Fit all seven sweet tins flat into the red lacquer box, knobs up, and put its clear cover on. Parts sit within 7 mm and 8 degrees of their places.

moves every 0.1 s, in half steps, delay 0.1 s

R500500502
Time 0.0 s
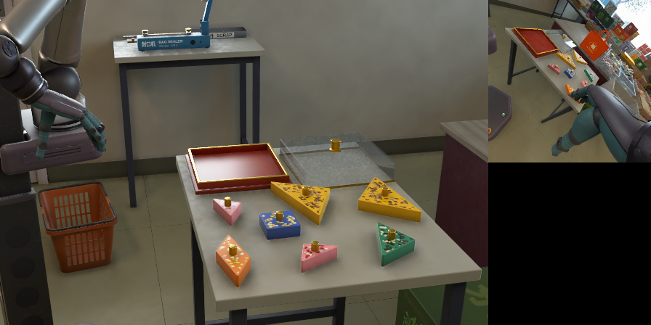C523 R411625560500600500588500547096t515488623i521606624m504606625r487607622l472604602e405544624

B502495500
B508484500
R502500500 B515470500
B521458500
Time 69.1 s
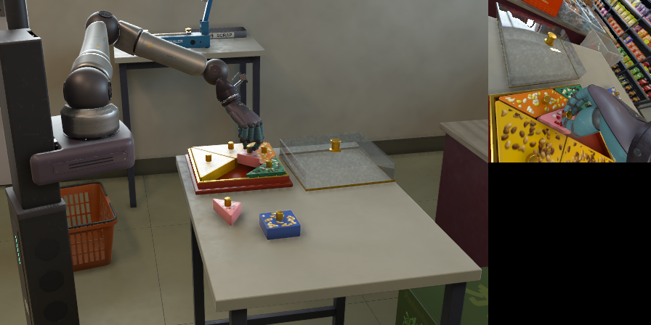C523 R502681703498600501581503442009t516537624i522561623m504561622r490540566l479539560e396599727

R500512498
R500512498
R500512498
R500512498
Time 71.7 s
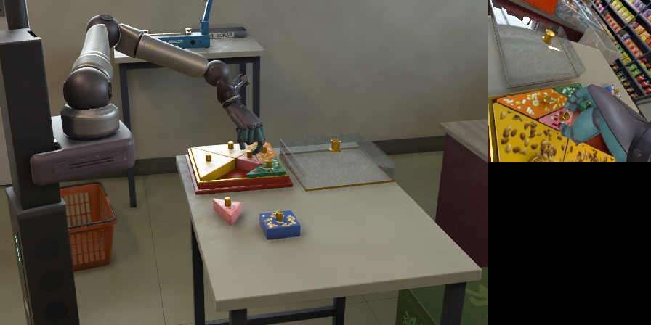C523 R502681702498600501578502438032t515523624i524570625m506571625r490540566l479539560e397601728

R516454418500526500500
R520472394500528500500e550492499
R521486383498528500500
R520500377498528500500
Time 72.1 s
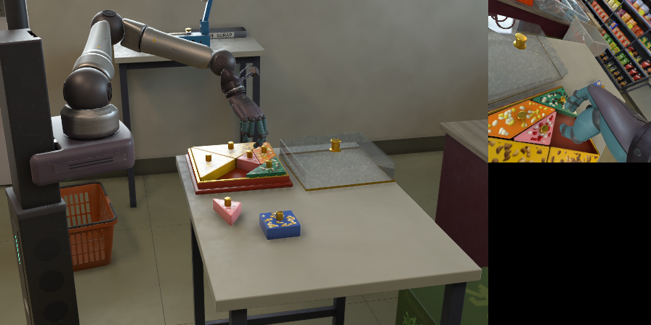C523 R505672690498600501567502426032t515523624i524570625m506570625r490540566l479539560e402598727

R522508377498526500500
R522516377500526498500e582508492
R522518377500526498500e589514487
R522522377498526498500
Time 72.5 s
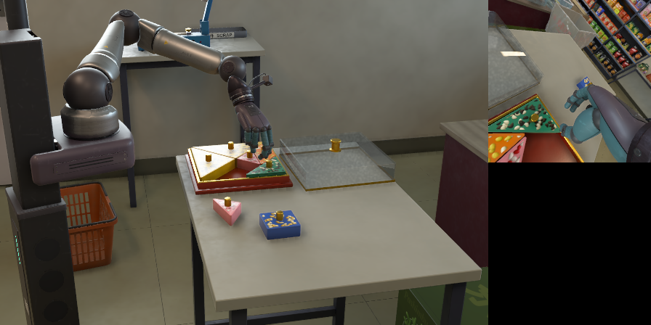C523 R509673669498600501554502416032t515523624i524570625m506570625r490540566l479539560e415598726

R522522375498526500500
R522524375498526500500
R522522377500528500500e601518464
R522520377500528498500e600524458
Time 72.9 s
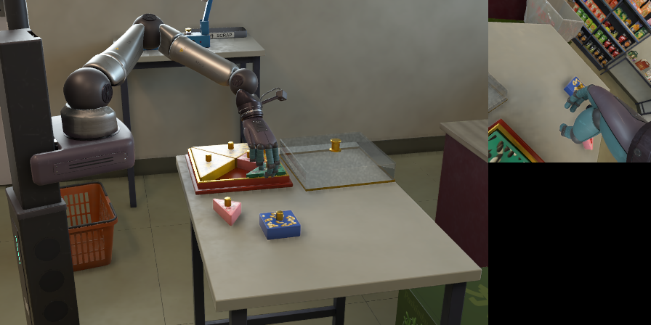C523 R514677648498600500540501408032t515523624i524570625m506570625r490540566l479539560e433601722

R522516379500526498500e598526452
R521514381500526498500
R519512388500526498500
R517510404498526498500
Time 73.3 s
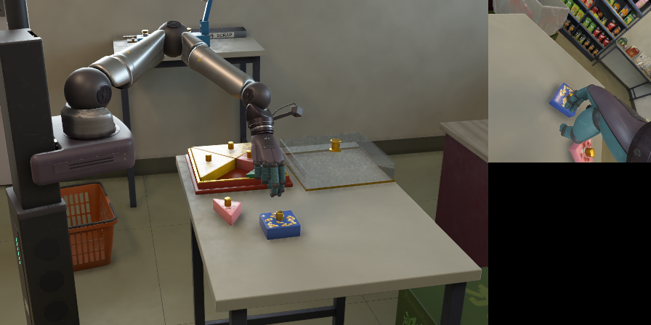C523 R518680627499600501524501403032t515523624i524570625m506570625r490540566l479539560e450604714

R513506424498524500500
R507504451498516500500
R503502472500510500500
hold
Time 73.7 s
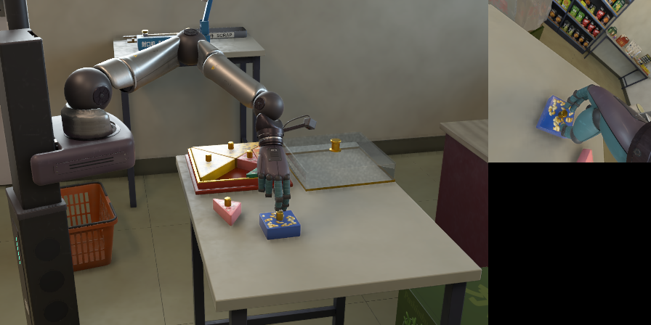C523 R521682612499600500510500400032t515523624i524570625m506570625r490540566l479539560e461608706

R499500494
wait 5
R498500500
hold
hold
R498498500
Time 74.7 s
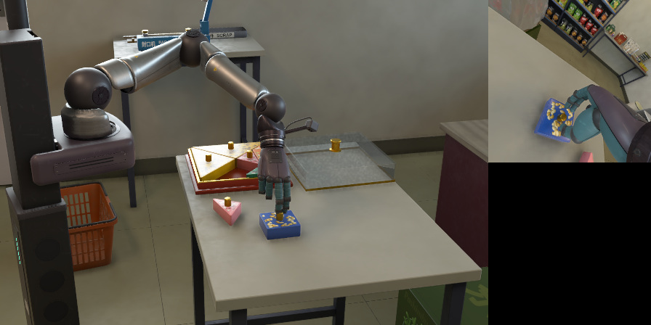C523 R521682611499600500508500400032t515523624i524570625m506570625r490540566l479539560e463608705

hold
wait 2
R498512498500500498500
R498524498
R498532498e502524502
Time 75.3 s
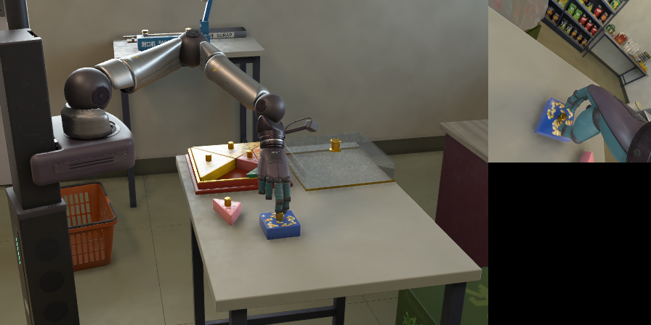C523 R521683611500600500508500400032t515523624i524570625m506570625r490540566l479539560e462608705

R500526498
R500516498
hold
hold
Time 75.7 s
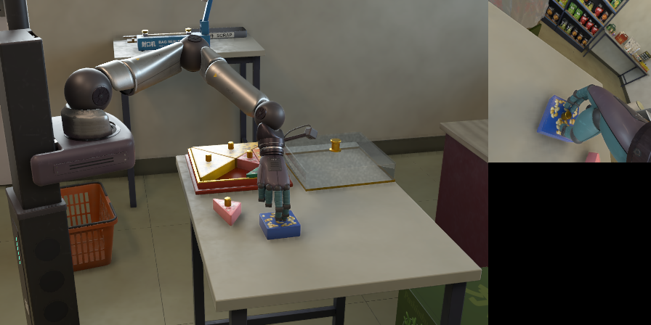C523 R521687611500600500508500400032t515523624i524570625m506570625r490540566l479539560e463612705

R498500500
hold
Rt501507500i498497500m498497500
Rt500507500i499494499m498494498
Rt501508500i499494499m498494498
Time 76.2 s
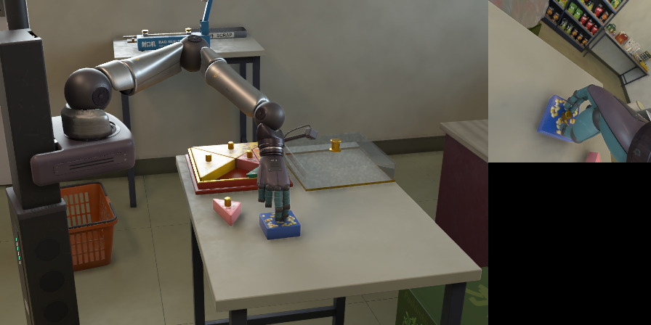C523 R521688611500600500508500400027t515526624i523569625m505569625r490540566l479539560e463612705

Rt501509499i500494498m499494497
Rt501509499i500494498m500494497
Rt501509498i499494498m500494497
Rt501509498i499494498m500494497
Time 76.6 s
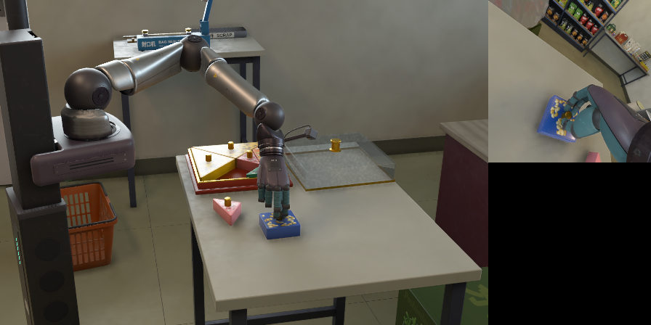C523 R521688611500600500508500400011t516535624i523562624m504561622r490540566l479539560e463612705

Rt501511497i499494498m500494497
Rt500512497m501495497
hold
Rt499512496
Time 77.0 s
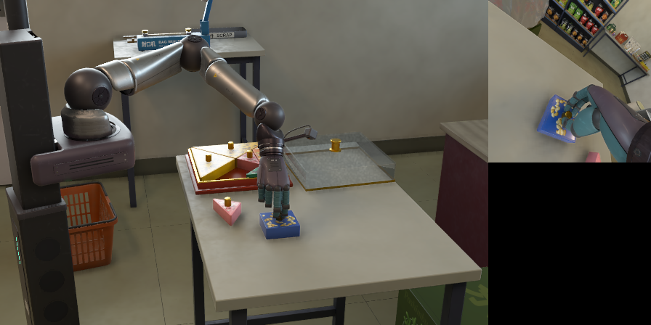C523 R521688611500600500508500400009t516536624i522562623m504560621r490540566l479539560e463612705

Rt499512496
hold
hold
R496488504500498500500
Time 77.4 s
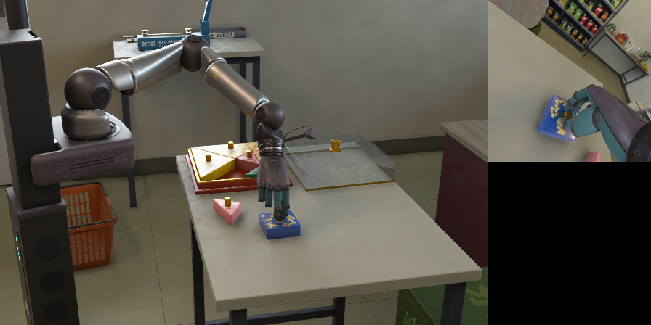C523 R521688611500600500508500400009t516537624i522562623m504560621r490540566l479539560e463612705

R493476515500494500500
R486464538500484500500
R478458562500476500500
R468452588500472500500e415452557
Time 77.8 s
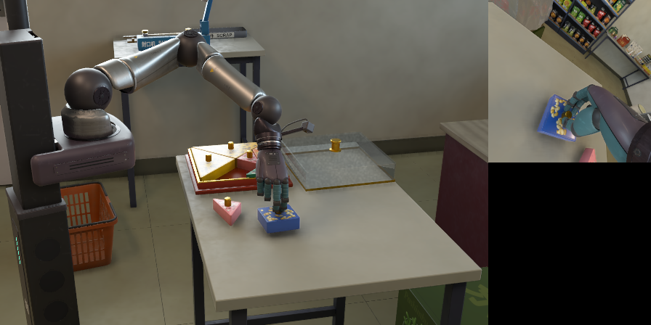C523 R519684615500600500513500401009t516537624i522562623m504560621r490540566l479539560e460609707

R462450604500470500500e397454560
R459450615502470500500e385458559
R459450619502470502500
R459452617502470502500
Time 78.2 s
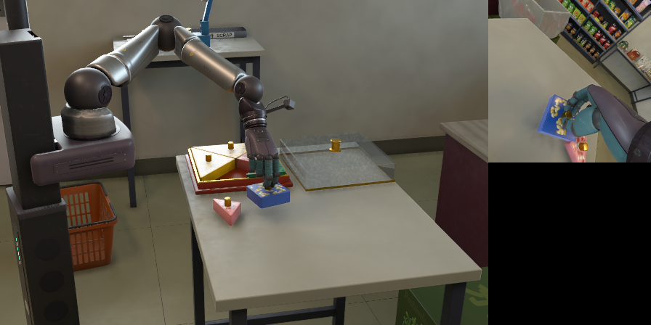C523 R513675634500600500531500405009t516537624i522562623m504560621r490540566l479539560e443600717

R459454617500470502500
R459462617500470500500e374478528
R459468617502470500500e379484520
R459480617502470502500e387490513
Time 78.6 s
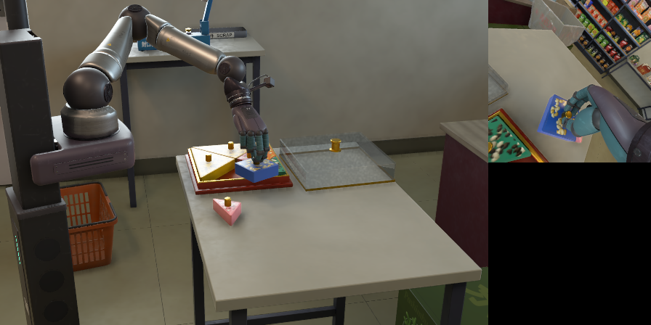C523 R506667655500600500548500412009t516537624i522562623m504560621r490540566l479539560e421594724

R461494614502470502500e396494506
R462514608502470502500e408500503
R465530598502470500500e422506500
R471542577502472500500e444506499
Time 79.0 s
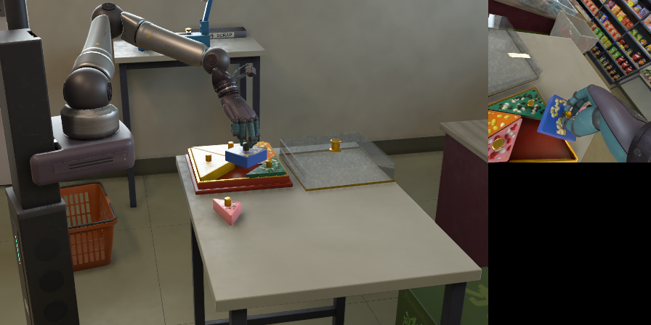C523 R499667675499600501563502423009t516537624i522562623m504560621r490540566l479539560e402593726

R480544558502476500500e464506500
R487534533502484500500
R493522515
R496510502
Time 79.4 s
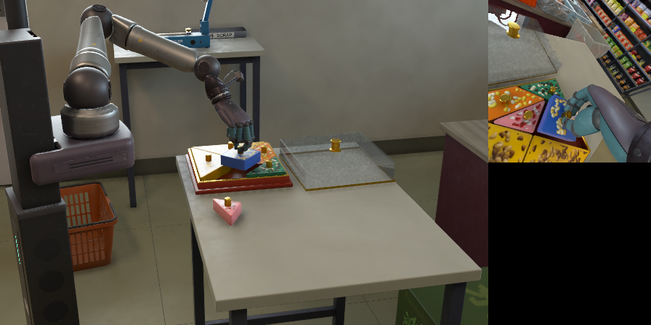C523 R495674686499600502573502432009t516537624i522562623m504560621r490540566l479539560e394594726

R500502498500498500500
R500500498
hold
hold
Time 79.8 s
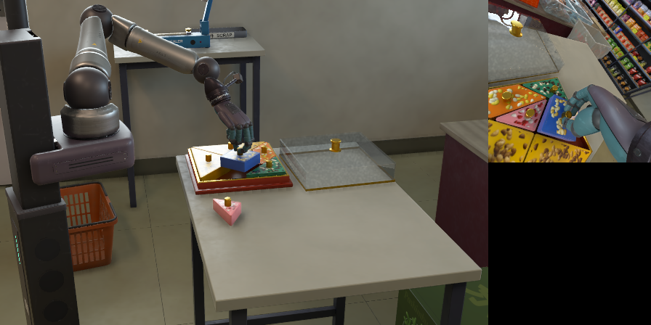C523 R495675686499600501574502433009t516537624i522562623m504560621r490540566l479539560e393594726

R500500498500502502500
R498502498500504502500
R498506496500504502500
R498510496
R500512498
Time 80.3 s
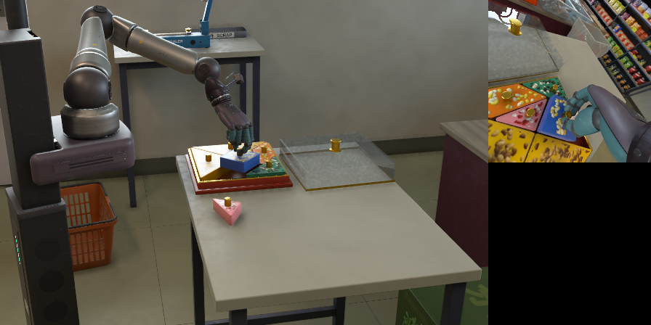C523 R495676686498600501573503432009t516537624i522562623m504560621r490540566l479539560e394595726

R500512498
R500510498
R500510498
R500512498
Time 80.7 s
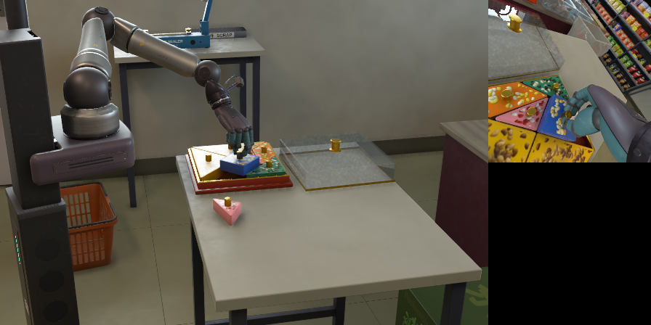C523 R495678686498600501573503431009t516537624i522562623m504560621r490540566l479539560e395596726

R500512498
R500512498
R500512498
R500512498
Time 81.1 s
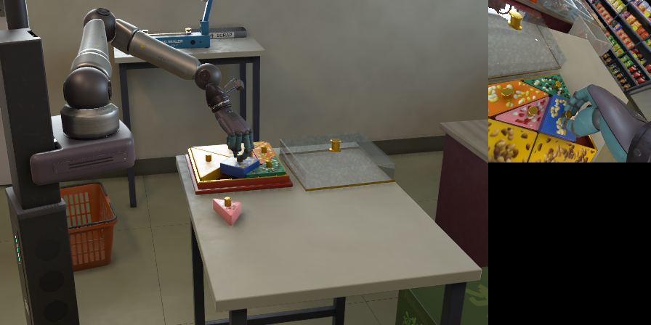C523 R495681686498600501573503431009t516537624i522562623m504560621r490540566l479539560e395597727

R500512498
R500512498
R500512498
R500508498
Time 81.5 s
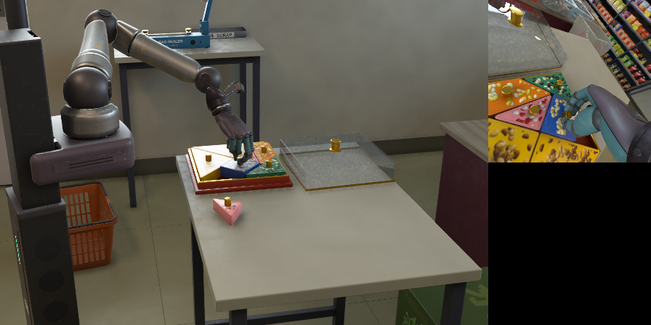C523 R495683686498600501573503431009t516537624i522562623m504560621r490540566l479539560e396598727

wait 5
R500498496
hold
hold
Rt498494500i499503500m501503500
